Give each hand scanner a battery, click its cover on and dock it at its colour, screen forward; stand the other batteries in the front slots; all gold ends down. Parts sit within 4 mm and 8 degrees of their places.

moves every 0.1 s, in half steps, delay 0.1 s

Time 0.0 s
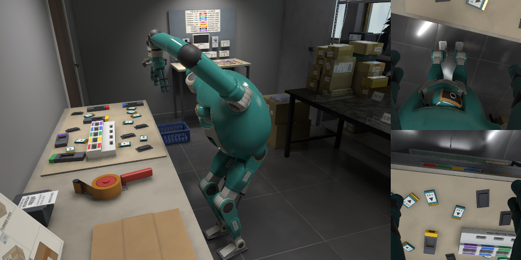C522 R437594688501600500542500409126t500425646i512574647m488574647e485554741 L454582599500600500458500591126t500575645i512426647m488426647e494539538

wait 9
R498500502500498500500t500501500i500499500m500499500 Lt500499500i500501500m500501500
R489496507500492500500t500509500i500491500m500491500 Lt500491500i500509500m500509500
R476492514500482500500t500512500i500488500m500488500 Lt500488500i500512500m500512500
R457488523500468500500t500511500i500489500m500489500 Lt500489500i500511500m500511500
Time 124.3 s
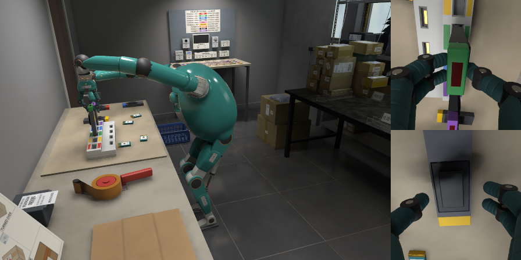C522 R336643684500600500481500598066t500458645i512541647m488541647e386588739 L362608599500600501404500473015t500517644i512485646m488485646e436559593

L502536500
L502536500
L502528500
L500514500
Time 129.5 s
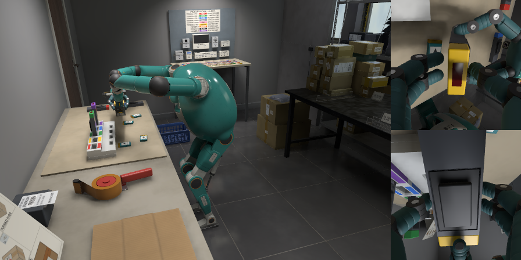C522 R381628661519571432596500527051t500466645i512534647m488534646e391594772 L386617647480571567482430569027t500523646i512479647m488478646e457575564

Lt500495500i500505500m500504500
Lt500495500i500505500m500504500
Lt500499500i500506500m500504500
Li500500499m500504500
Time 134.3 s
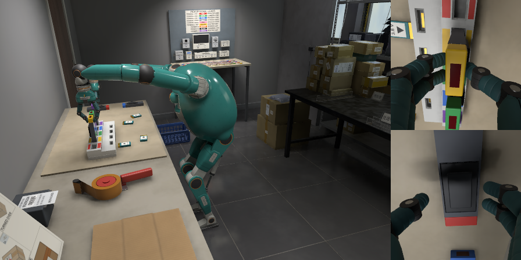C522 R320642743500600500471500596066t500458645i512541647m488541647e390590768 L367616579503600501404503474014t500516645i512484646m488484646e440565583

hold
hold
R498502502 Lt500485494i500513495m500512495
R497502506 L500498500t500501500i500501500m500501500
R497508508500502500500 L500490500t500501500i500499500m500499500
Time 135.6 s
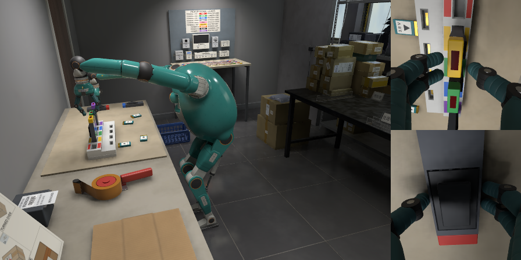C522 R319653745500600500472500596059t500462646i512537647m488537647e390595768 L367606579503600501404503474029t500524646i512477647m488477646e438562587

Rt500505500i500495500m500495500
Rt500500499i500499500m500499500
Rt500512497i500491498m500491498
Rt500525493i500482496m500482496
Rt500534488i500474493m500475493
R500496500t500533489 L502500502502502500500t500504500i500496500m500496500
R502490498500502500500t500533489i500473493m500473493 L505498509506512501500
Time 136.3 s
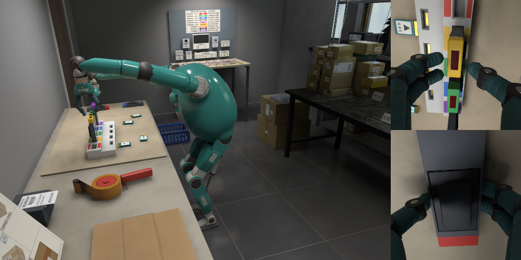C522 R319653745500600500472500596052t500466645i512534646m488534646e390595768 L367606579503600502403504474031t500524646i512477647m488477647e438562587

R505478492498504502500 L510494517512528501500t500504500
R517460476494514501500 L519490532522554502500
R529444457490526501500 L525490547532576503500
R543434436484540500500 L532492556537588510500e523504470
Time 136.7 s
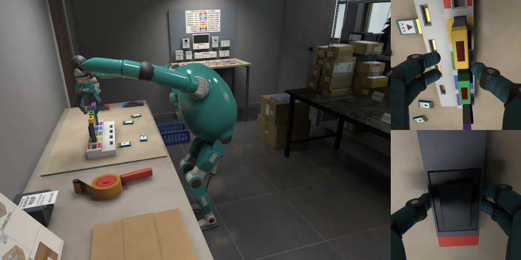C522 R322647741499600497479503598052t500466645i512534646m488534646e391592772 L370605585504599513400503504038t500528646i512473647m488473647e441562583

R555432420480548498500 L534496560542592517500
R562430412478554496500e512474523 L535498562544594525500
R560432410477556493500e508474515 L535502564545592531500
R563444406475554491500e507482511 L535506562546590537500
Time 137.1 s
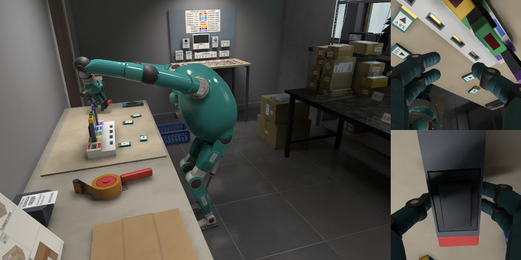C522 R335631721496598482521518596052t500466645i512534646m488534646e393587777 L378604600508591541433474569038t500528646i512473647m488473647e447566575

R565458404475554489500 L534510560546586541500
R567472401475554487500 L530518556545578547500
R570486397473552485500 L527524549543568547500
R572496395474552483500 L520522534532550536500
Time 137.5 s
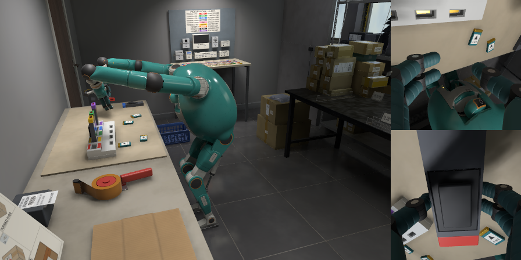C522 R347625702494595469553529579051t500466645i512534646m488534646e394586778 L384607612510578562486440579038t500528646i512473647m488473647e452575567

R572498395474552479500 L512516523519530524500
R572500395472550477500 L505508511511514513500
R570500395472548477500
R572500395475548475500e486508462 L500500500
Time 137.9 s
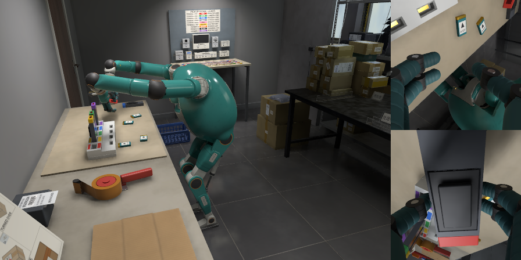C522 R362625678493588454582532547051t500466645i512534646m488534646e391589772 L387609616511571569512430570038t500528646i512473647m488473647e453579565

R572502395475548473500e485508456
R572506397473546471500e485514452
R569510399473544469500
R567510403473540469500
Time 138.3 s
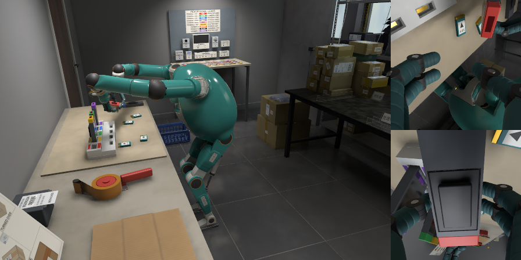C522 R379626652490579439598517506051t500466645i512534646m488534646e388592761 L387609616511571569512430570038t500528646i512473647m488473647e453579566

R560514414477534471500
R543510438482524478500
R528506461490516485500
R512502481495508493500
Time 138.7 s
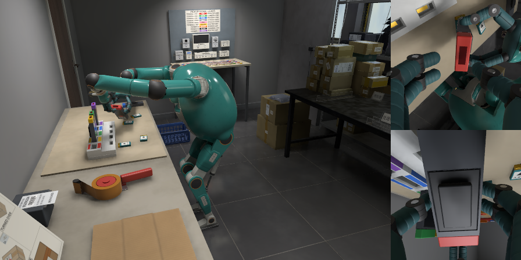C522 R388628638489572431599500485051t500466645i512534646m488534646e386598750 L387609616511571569512430570038t500528646i512473647m488473647e453579566

hold
R500500502498500500500
hold
hold
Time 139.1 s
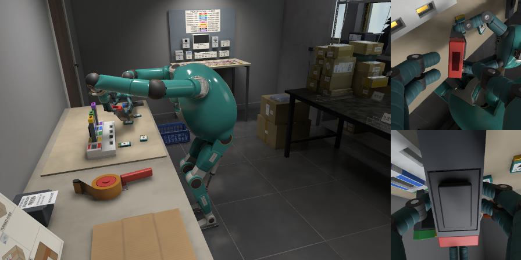C522 R389629637489571431599500484051t500466645i512534646m488534646e386599750 L387609616511571569512430570038t500528646i512473647m488473647e453579566

hold
L502502498500498502500
L506506503
L507510509502498502500
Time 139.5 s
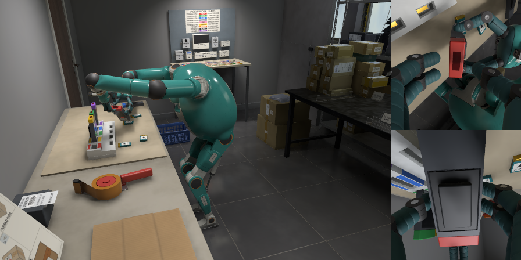C522 R389628637489571430599500484051t500466645i512534646m488534646e386599750 L387610616510571569512430570038t500528646i512473647m488473647e454579565

L504520519502498502500
L505528527t500495500i500505500m500504500
L505528529i500506500m500505500
L504522523t500495500i500506500m500505500
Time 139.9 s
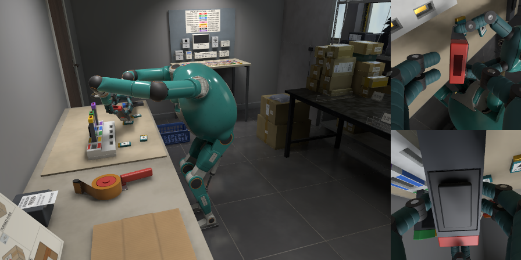C522 R389629637489571430599500484051t500466645i512534646m488534646e386599750 L388615621509571570512430570032t500525646i512476647m488476647e455581564

L501512512t500495500i500506500m500505500
Lt500495500i500506500m500505500
L500500502t500495500i500506500m500505500
Lt500495500i500506500m500505500
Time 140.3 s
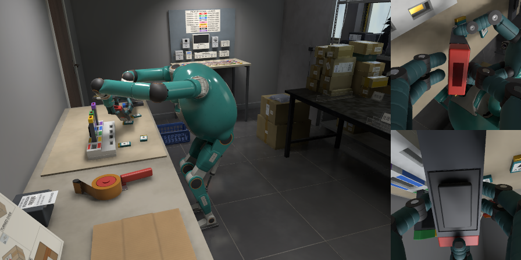C522 R389628637489571431599500484051t500466645i512534646m488534646e386599750 L388617623509571570512429570020t500520646i512483647m488481647e455581564

Lt500499500i500503500m500505500
Li500501499m500505500
Lt500492497i500507497m500504498
Lt500479491i500515494m500512495
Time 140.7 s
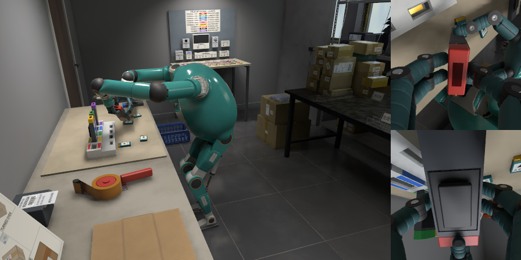C522 R389628637489571431599500484051t500466645i512534646m488534646e386599750 L388617623509571570512430570018t500520646i512484647m488485647e455581564

Rt500525493i500480495m500480495 Lt500469484i500523490m500520491
Rt500509499i500493499m500493499 Lt500469482i500525488m500523489
R500498502t500499500i500501500m500501500 Lt500470483i500526488
R501494506t500498500i500502500m500502500
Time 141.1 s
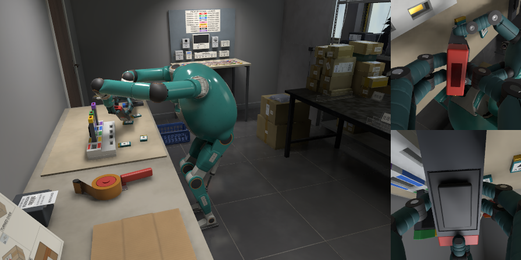C522 R389628637489571430599500484053t500465645i512535646m488535646e386599750 L388617623509571570512430570015t500516645i512485647m488485646e455581564

R503488512t500497500i500503500m500503500 L500498498t500471484
R503478525502502498500t500497500i500504500m500504500e500478522 L503492488495492493500
R506468541504502498500t500495500i500505500m500505500e502468534 L507480473490480483500e512472497
R507464565509504495500t500496500i500503500m500503500e508462551 L515464453479464470500
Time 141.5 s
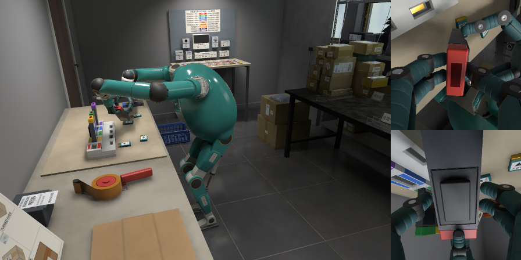C522 R389625641489572431599499483060t500461645i512538647m488538647e387595755 L388616621509573568506431572015t500516645i512485647m488484646e456579563

R506464589513508489500i500502500 L519450434470448461500
R506472609520514484500 L523450418465434456500
R505482623526518481500 L526454408463424454500
R504488629530520481500 L529464403462420458500
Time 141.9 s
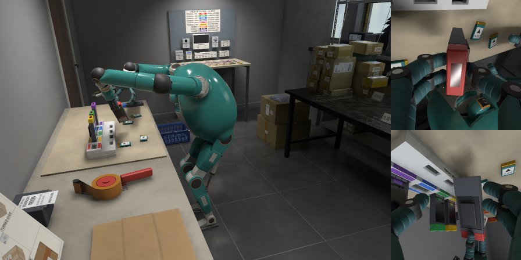C522 R391617665491581443596492473066t500458645i512541646m488540646e391587771 L393605603506586551449459575014t500516645i512485647m488484646e463568563

R506496631530522483500 L529478399462416462500
R506500631530522483500 L532490395463414468500
R506500631530522483500 L532496395465412472500
R506500631530522485500 L530502395464410478500
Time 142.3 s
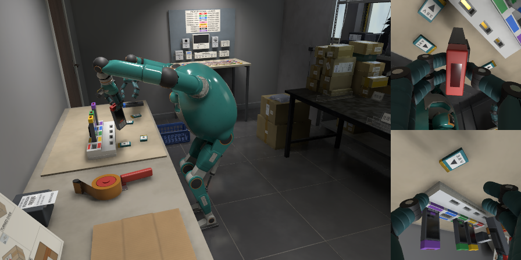C522 R393617694494592462589488456066t500458645i512541646m488540646e401580788 L400603580503596529406493533014t500516645i512485647m488484646e471564561

R504502633532524487500e561472571 L529504397466410484500
R504508631532524487500e565472563 L529510405469416491500e535490492
R504516629531524489500 L525514414470424495500
R503526621529524491500 L519510438478442498500
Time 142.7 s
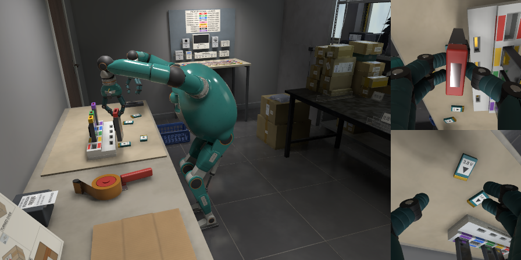C522 R394618722497599484579492439066t500458645i512541646m488540646e415575802 L406605558500600506404502471014t500516645i512485647m488485646e479562559

R504534607527522493500 L510510461486464498500
R503528579521516496500 L504504482494484501500
R503518551514510498500 L500500496498494502500
R501510524 L500498500
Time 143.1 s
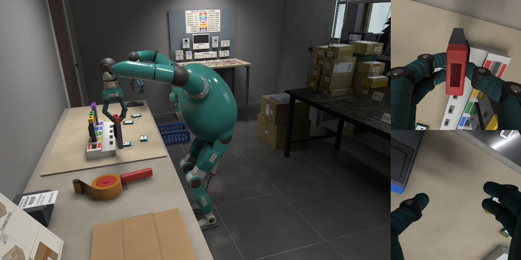C522 R396624740500600499570499429066t500458645i512541646m488540646e424573809 L408607553500600500411500455014t500516645i512485647m488485646e481563558

hold
hold
hold
Lm500524488
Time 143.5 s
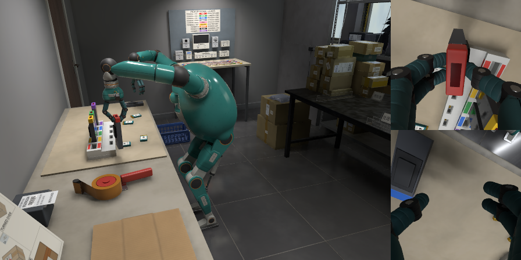C522 R396624741500600500570500429066t500458645i512541646m488540646e425573809 L407607553500600500411500455014t500516645i512485647m488485646e481563558

B500501499
B499504489
B498509472
B496514455
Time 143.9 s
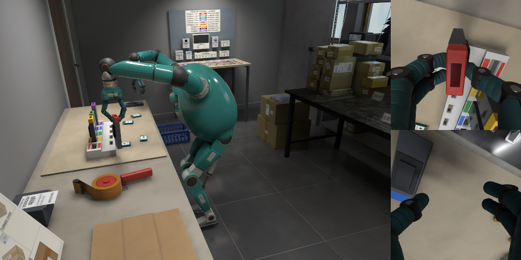C522 R398624744500600500568500426066t500458645i512541646m488540646e430573811 L403607555500600500409500458014t500516645i512485647m488485646e476563557

B496517446
B496517448
B497514459
B498508477
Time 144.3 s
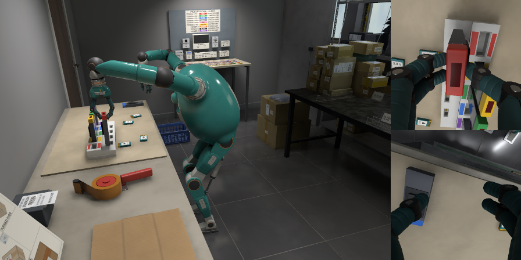C522 R411624752500600500555500417066t500458645i512541646m488540646e451573814 L386607565500600500404500473014t500516645i512485647m488485646e460563556

hold
hold
hold
hold
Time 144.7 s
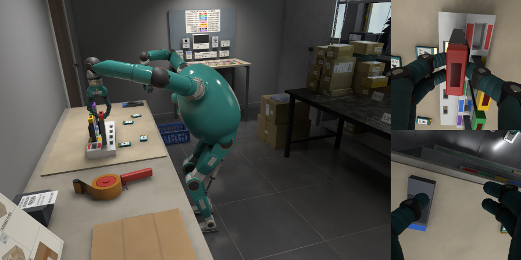C522 R411624753500600500555500416066t500458645i512541646m488540646e453573814 L386607566500600500404500473014t500516645i512485647m488485646e459563556

hold
L487498495
L471500489500500498500
L456500481498500496500
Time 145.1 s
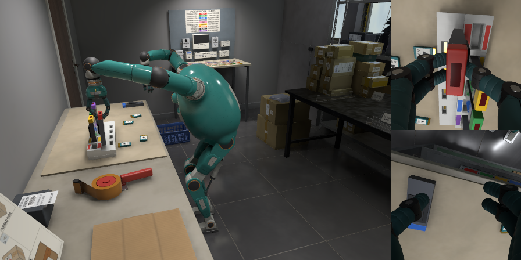C522 R411624753500600500555500416066t500458645i512541646m488540646e453573814 L382607564501600500404501473014t500516645i512485647m488485646e456563558

L446500476498500496500
L452500479498500498500
L466502484
L483504492498500500500
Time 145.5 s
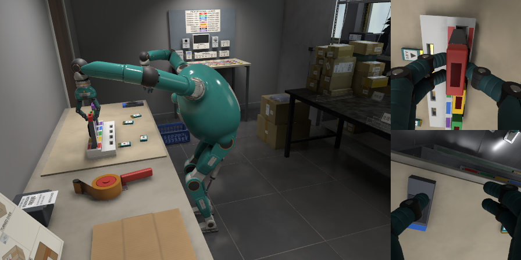C522 R411624753500600500555500416066t500458645i512541646m488540646e453573814 L373607560503600500404502473014t500516645i512485647m488485646e445563564

L494510497
L500524500
L502536500t500472485
L502536500
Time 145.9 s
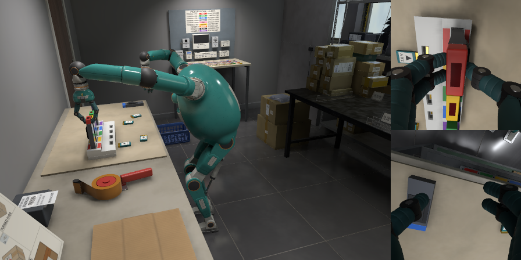C522 R411624753500600500555500416066t500458645i512541646m488540646e453573814 L373613560503600499404503473014t500516645i512485647m488485646e445565564

L502528500
L502514500
hold
L500500500
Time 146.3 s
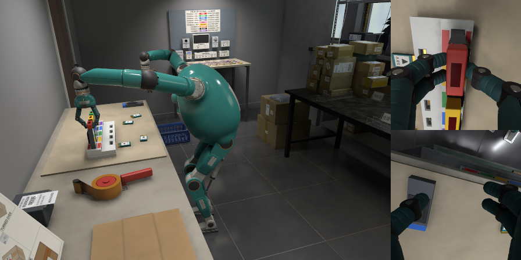C522 R411624753500600500555500416066t500458645i512541646m488540646e453573814 L373616560503600499404502473014t500516645i512485647m488485646e445567563

hold
R498500500 Lt500478490i500520492m500519492
R486496502500504500500 Lt500492497i500507498m500507498
R467494508500508500500 L500498500t500501500i500499500m500499500
R440496514500514500500 L498492500t500502500i500498500m500498500
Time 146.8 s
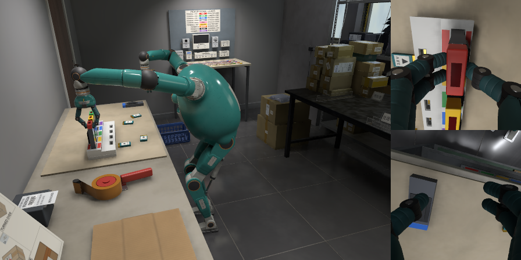C522 R406623754500600500551500414066t500458645i512541646m488540646e451574813 L373616560503600499404502473018t500518645i512483647m488483647e445567563

R418504517500520500500 L498482500t500503500i500497500m500497500
R407526520500524500500 L498462500t500503500i500496500m500496500
R411550520500526500500 L500448500t500503500i500495500
R426570518500524502500 L498450502t500507500i500492500m500492500
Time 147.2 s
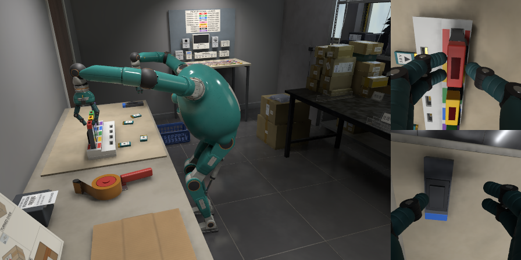C522 R390629758501600500538499407066t500458645i512541646m488540646e442579810 L373609560502600499404502473025t500521645i512480647m488480647e444564564

R440578514502522502500 L498464502i500493499
R459564508502516502500 L500480500t500505500
R473540505500510502500
R488518503500506502500 Li500499500
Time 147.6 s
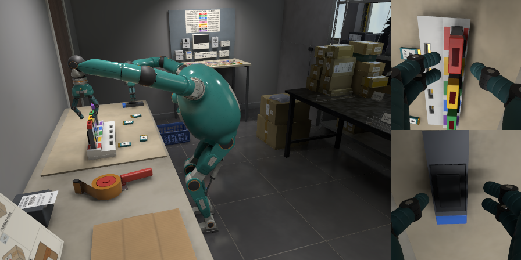C522 R379643760500600500525500403066t500458645i512541646m488540646e437585808 L372604560503600499404502473037t500528645i512473646m488473647e443563566

hold
hold
hold
R502500504
R503502506
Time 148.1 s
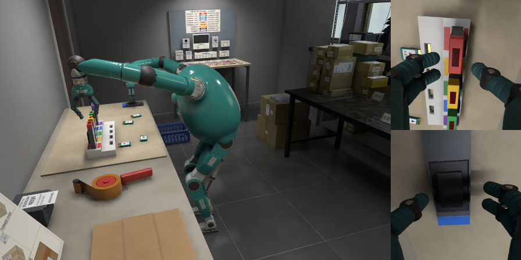C522 R379643760500600500525500403066t500458645i512541646m488540646e437585808 L372604560503600499404502473038t500528645i512473646m488473647e443563566

R503506508
R501512508
R499526506
R500538502
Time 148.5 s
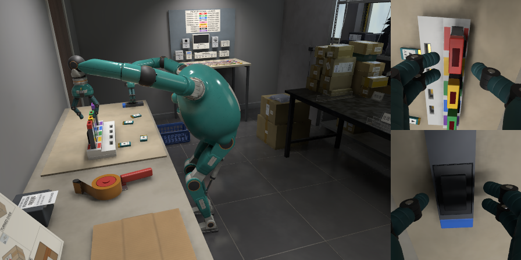C522 R380646762500600500525500403066t500458645i512541646m488540646e438586809 L372604560503600499404502473038t500528645i512473646m488473647e443563566

R500538500500498500500e498504500
R500528498t500504500i500496500m500496500
R500514498t500505500i500495500m500495500
R502506500t500505500i500495500m500495500
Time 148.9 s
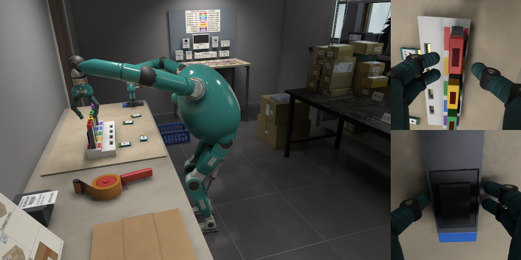C522 R380652762500600500525500403061t500461645i512538647m488538647e437587809 L372604560503600499404502473038t500528645i512473646m488473647e443563566

Rt500505500i500495500m500495500
Rt500499500i500495500m500495500
Rt500499500i500499500m500499500
Rt500512498i500492499m500492499
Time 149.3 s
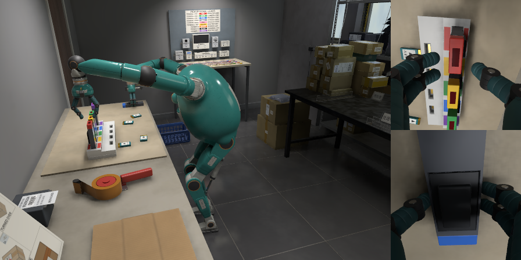C522 R380652762500600500525500403056t500462645i512535647m488535647e437587809 L372604560503600499404502473038t500528645i512473646m488473647e443563566

Rt500526494i500483497m500483497
Rt500535489i500476494m500476494
Ri500476493m500475493 L500500502500502500500
R498492496498500500500t500533489i500473493m500473493 L502498514504508500500e504490500
